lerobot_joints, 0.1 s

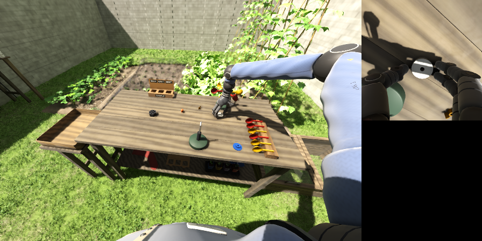R joints 101 38 -123 79 -66 13 19, 888 -378 842, 1 0 -100, -38 93 0, 63, tips 0 -44 176, 15 42 178, -15 42 178. Torso joints 689. Base. Camera 139 -11 1509, 72 -3 -70, -5 -100 0
{"j1.pos": 101.0, "j2.pos": 38.3, "j3.pos": -122.7, "j4.pos": 79.3, "j5.pos": -65.7, "j6.pos": 12.6, "j7.pos": 19.2, "grip.pos": 41, "thumb_x.pos": 0.0, "thumb_y.pos": -43.8, "thumb_z.pos": 176.5, "index_x.pos": 15.2, "index_y.pos": 41.8, "index_z.pos": 177.6, "middle_x.pos": -15.2, "middle_y.pos": 41.8, "middle_z.pos": 177.8, "t1.pos": 689.2, "forward.pos": 0.0, "left.pos": 0.0, "turn_left.pos": 0.0}

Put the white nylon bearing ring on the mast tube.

{"j1.pos": 100.9, "j2.pos": 38.2, "j3.pos": -122.8, "j4.pos": 79.3, "j5.pos": -65.6, "j6.pos": 12.3, "j7.pos": 19.4, "grip.pos": 42, "thumb_x.pos": 0.0, "thumb_y.pos": -43.9, "thumb_z.pos": 176.5, "index_x.pos": 15.2, "index_y.pos": 42.3, "index_z.pos": 177.9, "middle_x.pos": -15.2, "middle_y.pos": 42.3, "middle_z.pos": 178.1, "t1.pos": 688.7, "forward.pos": 0.0, "left.pos": 0.0, "turn_left.pos": 0.0}
